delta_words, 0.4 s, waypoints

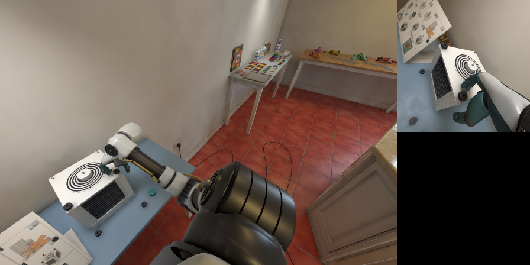R -349 570 380, 0 100 1, -100 0 -6, 63, tips 14 9 125, 24 87 125, 6 87 125, -10 41 59, -22 41 54. Base. Head -64 42. Camera 795, 0 67 74, 100 0 0

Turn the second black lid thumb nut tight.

R right 5 up 1 away 5 ccw 17 open 7t500496500i499503500m500503500r500500504l500499504 B500500500 E501500
